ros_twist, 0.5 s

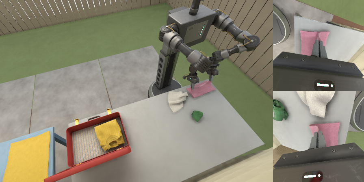R 404 -101 75, 42 -6 -91, -91 5 -42, 4. L 415 123 76, 41 -6 -91, 90 -11 41, 2. Base. Camera 855 -908 1146, -52 24 -82, 46 89 -3

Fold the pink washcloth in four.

right_twist: {linear: {x: -0.047, y: 0.003, z: -0.056}, angular: {x: -0.03, y: -0.12, z: 0.02}}
right_gripper: {position: 0.001}
left_twist: {linear: {x: -0.055, y: 0.004, z: -0.056}, angular: {x: -0.03, y: -0.13, z: 0.02}}
left_gripper: {position: 0.001}
cmd_vel: {linear: {x: 0.000, y: 0.000}, angular: {z: 0.000}}
